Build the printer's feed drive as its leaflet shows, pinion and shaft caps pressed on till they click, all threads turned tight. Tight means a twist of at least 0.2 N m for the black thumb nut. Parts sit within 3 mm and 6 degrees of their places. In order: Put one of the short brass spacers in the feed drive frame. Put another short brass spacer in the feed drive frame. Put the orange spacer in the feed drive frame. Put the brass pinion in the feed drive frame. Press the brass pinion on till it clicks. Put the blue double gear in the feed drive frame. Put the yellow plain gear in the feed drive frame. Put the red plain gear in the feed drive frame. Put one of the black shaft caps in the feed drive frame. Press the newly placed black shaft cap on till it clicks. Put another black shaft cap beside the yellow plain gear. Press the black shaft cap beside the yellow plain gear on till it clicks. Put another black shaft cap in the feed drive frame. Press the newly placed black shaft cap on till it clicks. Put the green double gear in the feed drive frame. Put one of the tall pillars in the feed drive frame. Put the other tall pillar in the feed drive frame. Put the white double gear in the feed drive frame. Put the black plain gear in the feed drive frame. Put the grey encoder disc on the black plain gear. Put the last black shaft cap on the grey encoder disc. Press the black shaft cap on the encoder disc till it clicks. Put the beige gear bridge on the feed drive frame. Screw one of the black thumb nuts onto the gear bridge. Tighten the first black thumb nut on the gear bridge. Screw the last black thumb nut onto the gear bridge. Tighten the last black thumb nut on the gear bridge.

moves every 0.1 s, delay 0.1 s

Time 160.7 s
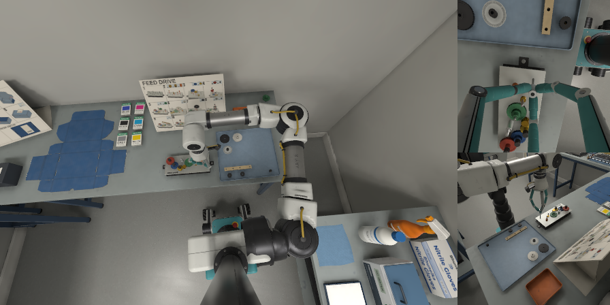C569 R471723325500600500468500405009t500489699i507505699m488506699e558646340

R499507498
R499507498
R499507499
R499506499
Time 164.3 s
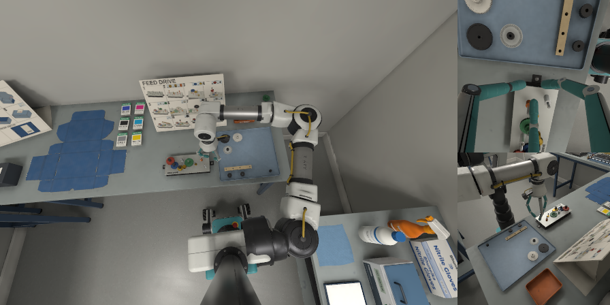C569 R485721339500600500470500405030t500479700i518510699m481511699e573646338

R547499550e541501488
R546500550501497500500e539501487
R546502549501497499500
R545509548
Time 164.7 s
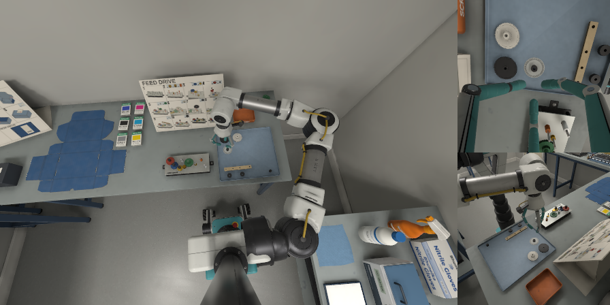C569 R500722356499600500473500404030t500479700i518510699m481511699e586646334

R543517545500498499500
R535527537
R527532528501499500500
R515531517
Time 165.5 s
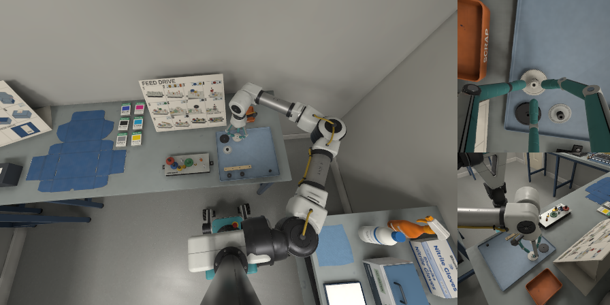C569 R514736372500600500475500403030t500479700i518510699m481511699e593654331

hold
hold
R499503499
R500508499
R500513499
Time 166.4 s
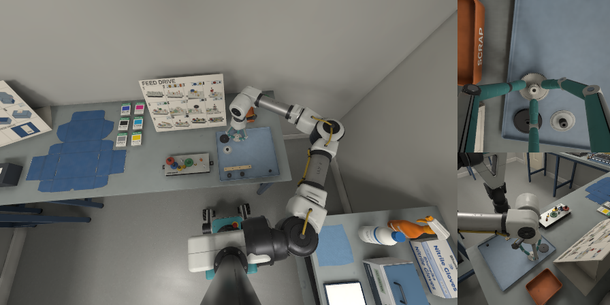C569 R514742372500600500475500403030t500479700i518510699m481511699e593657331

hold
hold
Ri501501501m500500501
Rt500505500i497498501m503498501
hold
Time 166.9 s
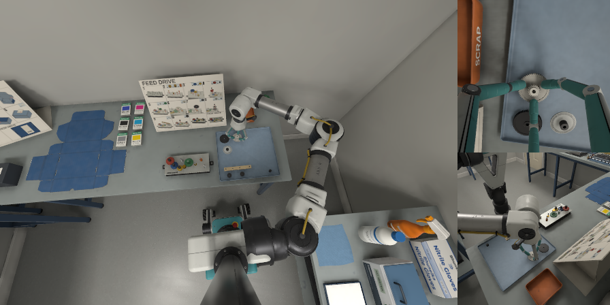C569 R514742372500600501475500403029t500479700i518510699m482511699e593657331

Rt500505500i495498500m505497500
Rt500505500i495498500m505497500
Rt500505500i495498500m505497500
Rt500501500i496498500m505497500
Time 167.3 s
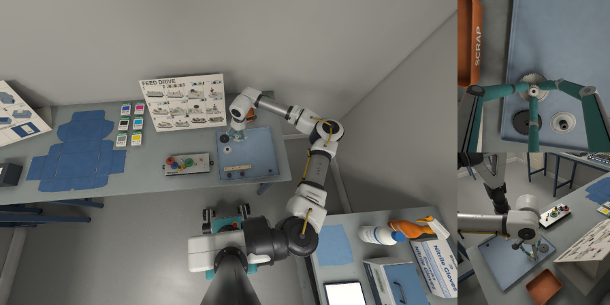C569 R514742372500600500475500403017t500485700i513508700m487508700e593657331

Rt500502499i498498499m502499499
Rt500507498i493496497m508496497
Rt500512496i488493495m512493495
Rt500512496i486492495m514492495
R499496499
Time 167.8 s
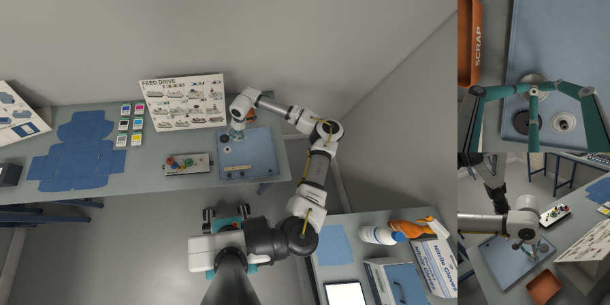C569 R514742372500600501475500403014t500487699i512507699m488507699e593657331

R499487499
R497472497
R493456494
R483449486e494475503
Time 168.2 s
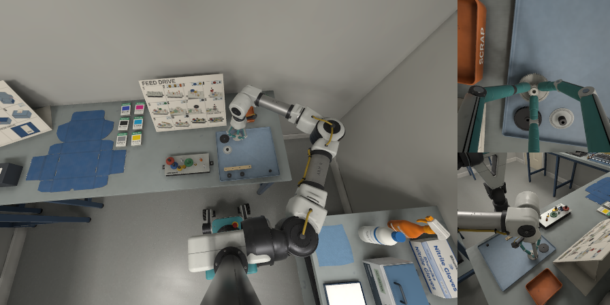C569 R513736371499600500475500403014t500487699i512507699m488507699e593654331

R471449477
R458458468
R449470461
R443482457
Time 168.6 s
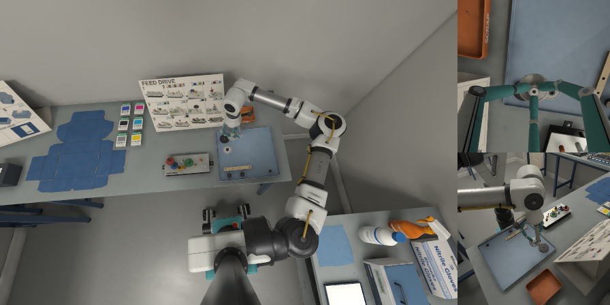C569 R502721362500600501475501403014t500487699i512507699m488507699e586646334

R440491455
R439496454499500500500
R439498454
R440500453
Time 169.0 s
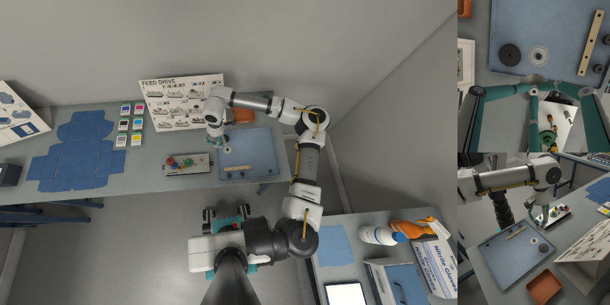C569 R483719348500600500475500403014t500487699i512507699m488507699e571645338

R440501453
R443503455
R447506459
R458510468e457501500
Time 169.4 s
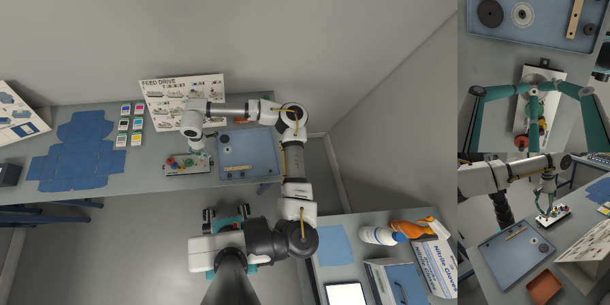C569 R465720334500600500475500403014t500487699i512507699m488507699e553645340

R472514479e474506500
R486513489e488507500
R494509495e496506500
Re499503500
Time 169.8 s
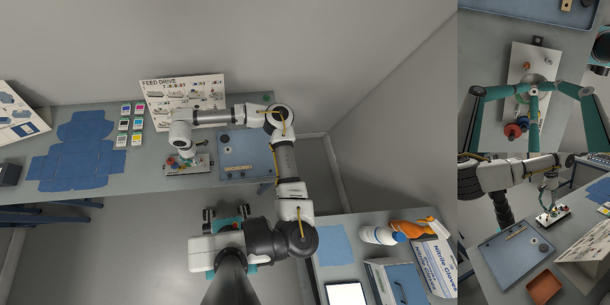C569 R458724329500600500475500403014t500487699i512507699m488507699e546647340

hold
hold
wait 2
R499501498
R499504498
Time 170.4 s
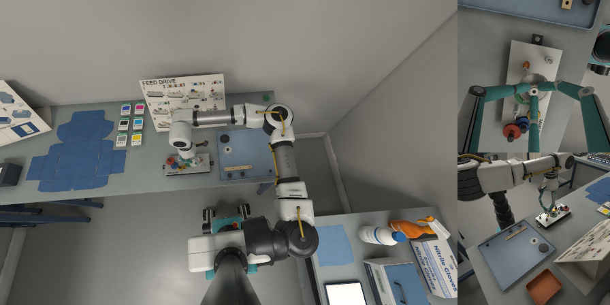C569 R458725329500600500475500403014t500487699i512507699m488507699e546647340

R499506498
R499506499
R499506499
R499506499
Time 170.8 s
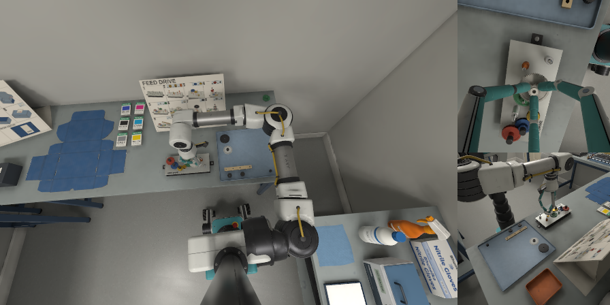C569 R458727328500600500475500403014t500487699i512507699m488507699e546648340

R499506499
R499506499
R499506499
R499507499
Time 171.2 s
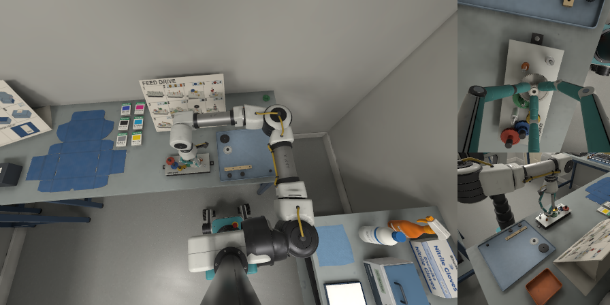C569 R458729328500600500475500403014t500487699i512507699m488507699e546649341

R499507499
R499507499
R499506499
R499506499t500510497i486491494m513491494
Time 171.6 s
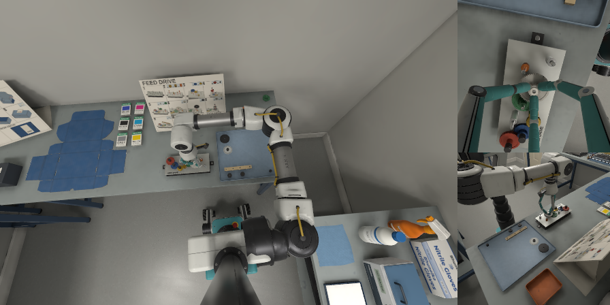C569 R458732328500600500475500403014t500487699i512507699m489507699e545651341

R499506499
R499506499
R499504499
R499499499
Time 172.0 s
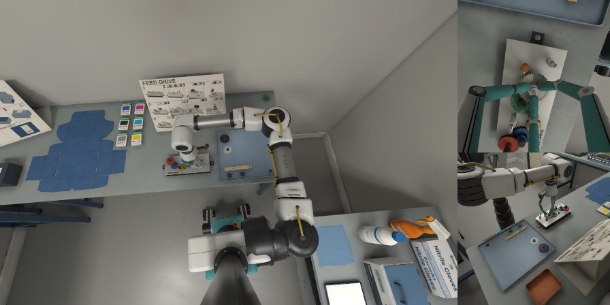C569 R458733329500600500475500403014t500487699i512507699m489507699e545651341

hold
hold
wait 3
Rt500508497i489494496m510494496
R500498499t500503499i496498499m504498499
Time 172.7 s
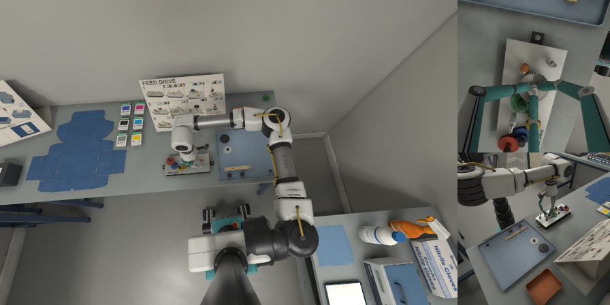C569 R458733328500600500475500403014t500486699i512507699m489507699e545651341

R500497499t500499500i501500500m499500500
R499495499t500499500i501501500m499500500
R499488499t500498500i501501500m499501500
R500480500t500498500i502501500m498501500
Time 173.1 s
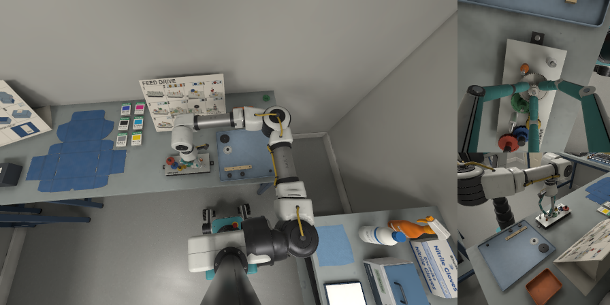C569 R458732328500600500475500403018t500484699i514508699m487508699e545651341

R507472507500502500500t500495500i504502500m496502500
R516469516500504500500t500490500i508505500m491505500
R527475528500511500500
R535483536500517499500
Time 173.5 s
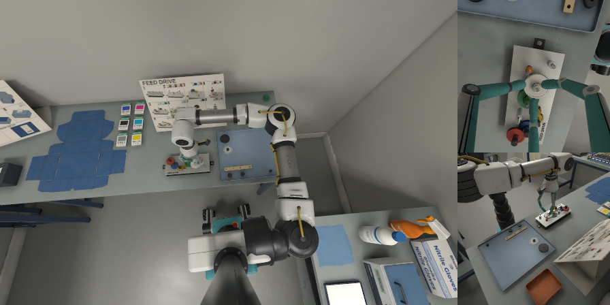C569 R462723333499600500471500404036t500475699i521512699m479512699e551646341

R538491540500522499500
R538495540500523500500
R536497538500524500500
R535499536501524500500
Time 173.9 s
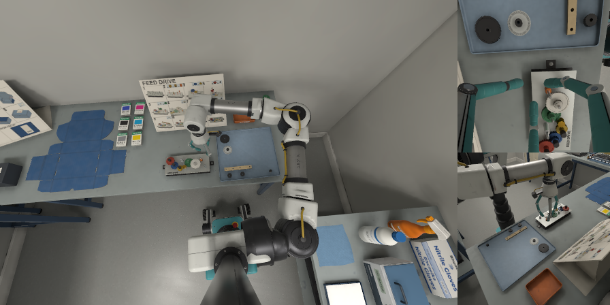C569 R474721346499600500448499414039t500474699i522513699m477513699e563645340

R534501536501525499500
R534503536501524499500
R536508538500524499500
R537515539500523500500
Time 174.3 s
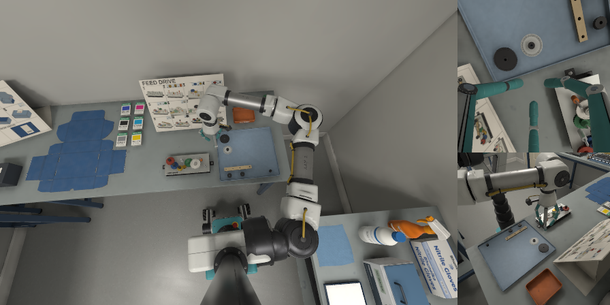C569 R486722358500600500427500432039t500474699i522513699m477513699e572646338

R533525534500519500500
R526532527500514500500
R516532517
R508526508
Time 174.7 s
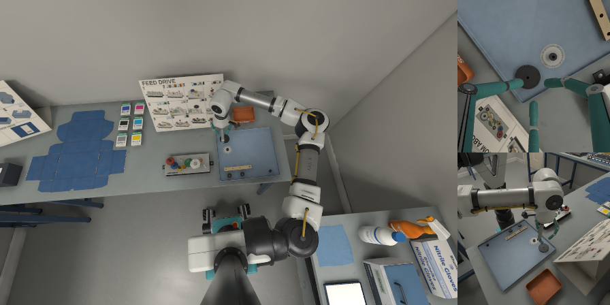C569 R495731368500600499416500446039t500474699i522513699m477513699e578651337

R503516503
R500507500
hold
hold
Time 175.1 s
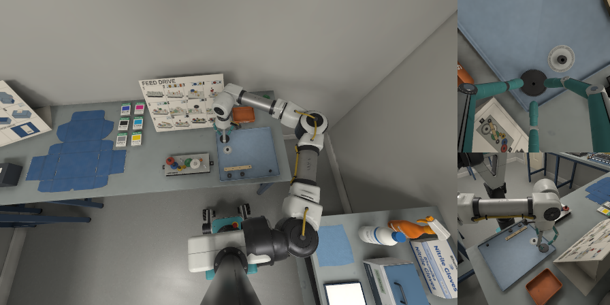C569 R496736369500600500415500447039t500474699i522513699m477513699e578653337

hold
R499503498t500497500i503501500m497502500
R499507498t500492500i508504500m492504500
R500512498t500488500i511506500m489506500
R500514499
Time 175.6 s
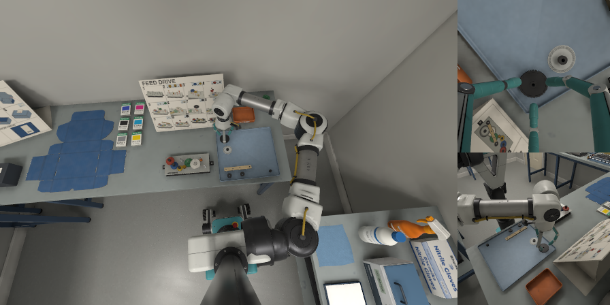C569 R496738369500600500415500447056t500465699i530517700m470517700e578654337

R500515499t500495500
R499514499
R499512499
R499509499
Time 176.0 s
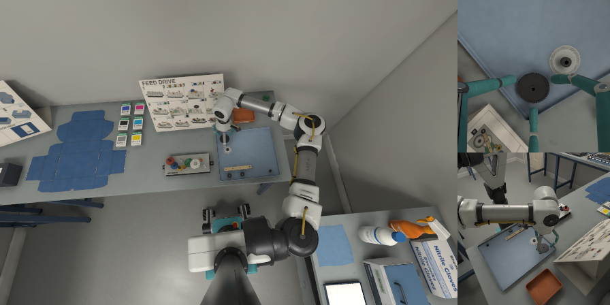C569 R496743369500600500415500447065t500461699i534519699m466519699e578657337

hold
hold
hold
Rt500505500i496498500m504498500
hold
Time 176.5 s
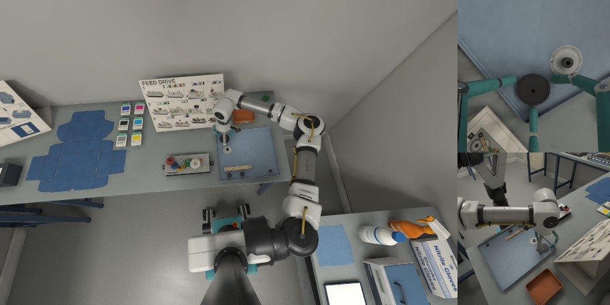C569 R496744369500600500415500447065t500461699i534519699m466519699e578657337

Rt500505500m504498500
Rt500505500i496498500m504498500
Rt500505500i496498500m504498500
Rt500505500i496498500m504498500
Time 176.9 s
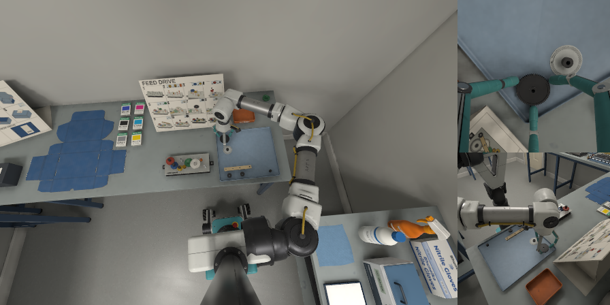C569 R496744369500600500415500447055t500467700i530517699m470517699e578657337

Rt500501500i496498500m500500501
Rt500503499i496498499m504498499
Rt500507498i492495498m509495498
hold
R500496499e501495500
R500488499
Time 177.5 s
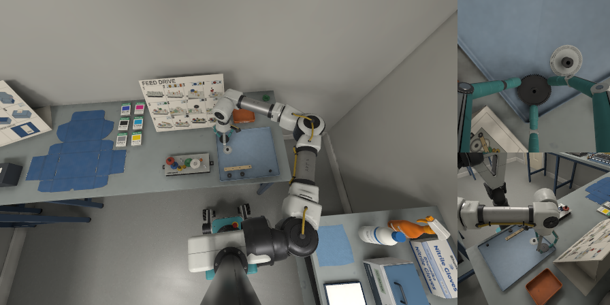C569 R496744369500600500415500447051t500469699i528516699m472516699e578657337

R498474497
R495458494
R487450485
R478448475
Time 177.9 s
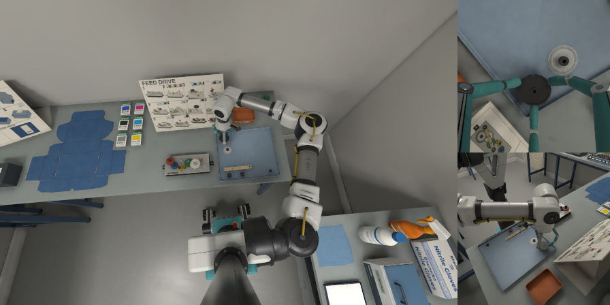C569 R495735368500600500415500447051t500469699i528516699m472517699e578651337

R467457463
R458469454
R454482448
R451491446
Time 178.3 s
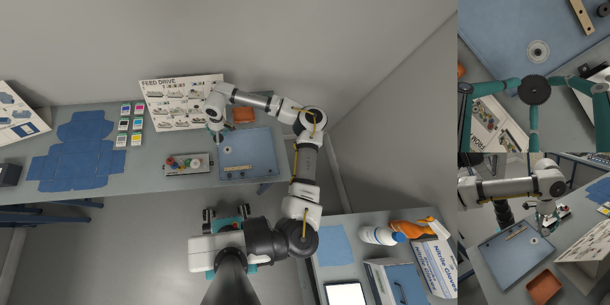C569 R485722357500600500415500447051t500469699i528516699m472517699e570645339

R453498447500501500500
R457502451
R465505460
R475507470
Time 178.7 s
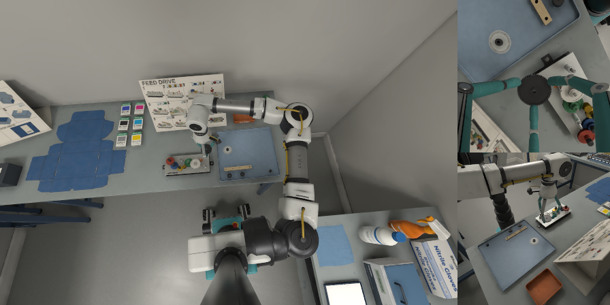C569 R470722341500600500415500448051t500469699i528516699m472517699e557645340

R484507481
Rt500505499i492496498m508494498
hold
hold
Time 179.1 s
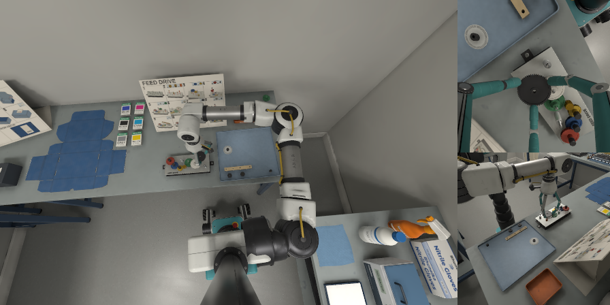C569 R466724335500600500415500448051t500469699i528516699m472516699e554646340

hold
R499500499
R499502499
R499504499
R499506498
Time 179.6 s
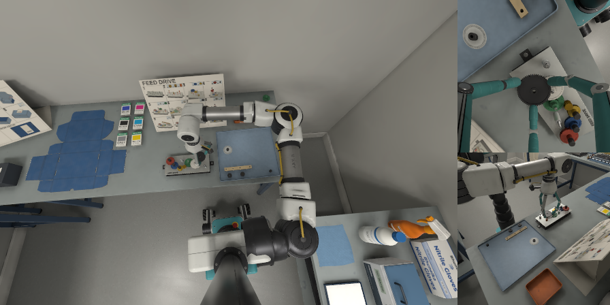C569 R465724335500600500415500448051t500469699i528516699m471516699e554646341

R499506498
R499507498
R499506499i493496499m509496498
R499507499
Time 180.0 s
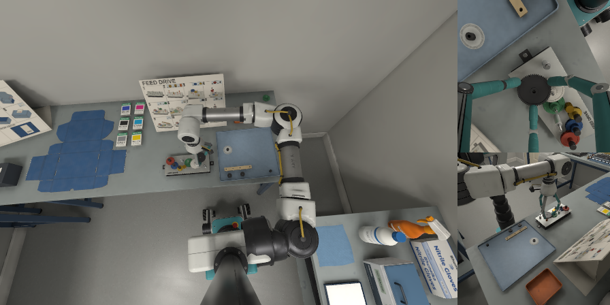C569 R465727334500600500415500448051t500469699i528516699m471516699e554648341

R499506499
R499507499
R499507499
R499507499
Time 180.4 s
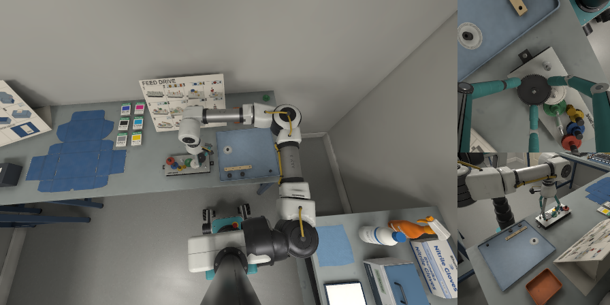C569 R465729334500600500415500448051t500469699i528516699m472516699e553649341

R499507499
R499507499
R499507499
R499507499
